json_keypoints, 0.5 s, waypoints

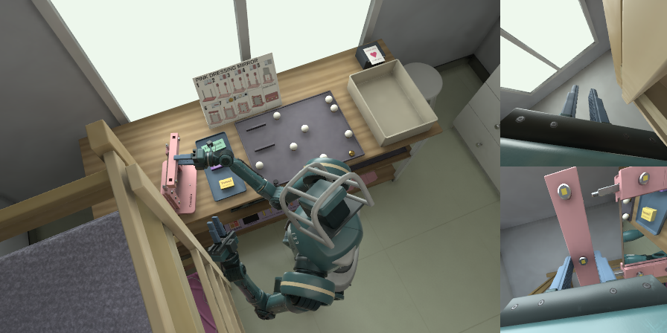R 673 -204 322, 97 24 0, 0 0 -100, 39. L 395 89 567, 44 -57 69, 24 82 53, 20. Base. Camera 124 388 1800, 15 -39 -91, -97 -23 -6
{"right": {"points": [556.5, -232.9, 322.2, 672.9, -203.6, 351.7, 672.8, -203.6, 292.2]}, "left": {"points": [342.0, 158.1, 484.4, 400.2, 105.7, 577.5, 390.6, 72.8, 556.2]}, "base": [0.0, 0.0, 0.000]}

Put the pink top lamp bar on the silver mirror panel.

{"right": {"points": [598.5, -222.4, 308.8, 714.9, -193.2, 333.5, 714.9, -193.2, 284.0]}, "left": {"points": [341.9, 158.3, 484.5, 400.0, 105.8, 577.6, 390.4, 72.9, 556.4]}, "base": [0.0, -0.1, 0.000]}
